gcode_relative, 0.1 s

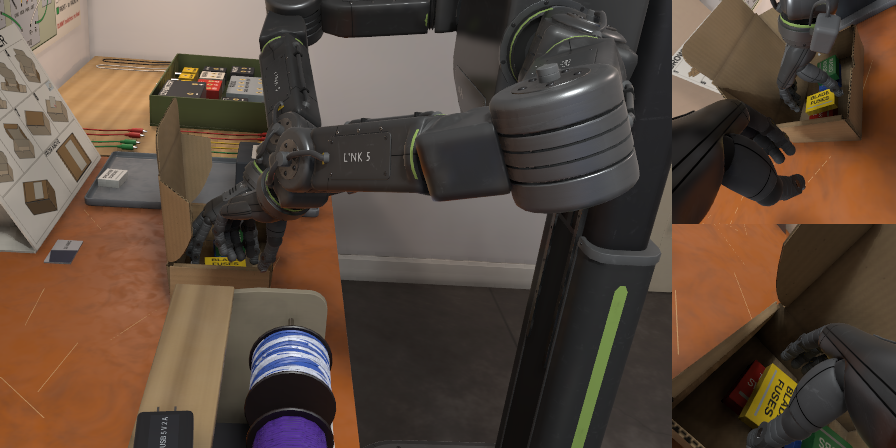R 462 49 50, 0 0 -100, 99 12 0, 73, tips 13 -3 104, 18 82 106, 3 82 105, -11 82 102, -23 83 89. L 414 193 130, 5 -7 -100, -64 77 -9, 20, tips 12 -23 104, 18 -55 105, 3 -56 105, -11 -56 102, -23 -58 91. Base. Camera 393 1016 563, -8 -90 -42, -99 5 9

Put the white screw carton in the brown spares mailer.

T1 G91 G1 X-7.0 Y-11.3 Z14.4 A0.0 B0.0 C0.0 S72.8
T2 G91 G1 X0.0 Y0.0 Z0.0 A0.0 B0.0 C0.0 S20.2
